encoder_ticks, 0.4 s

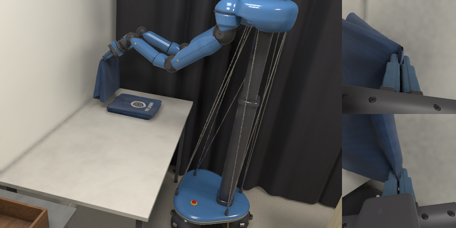R joints -6 45 65 0 -61 -90, 842 -139 381, 76 8 -64, 64 6 77, 7. L joints -15 44 67 -17 -65 -69, 820 81 381, 76 8 -64, 64 6 77, 7. Torso joints 812. Base. Camera -85 1723 945, 22 -86 -45, -95 -30 10
1983,2565,2791,2047,1356,1025,7,1878,2554,2814,1851,1313,1264,7,812,0,0,2048

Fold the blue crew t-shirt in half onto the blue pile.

1983,2578,2763,2047,1372,1023,5,1881,2565,2786,1851,1331,1268,6,812,0,0,2048
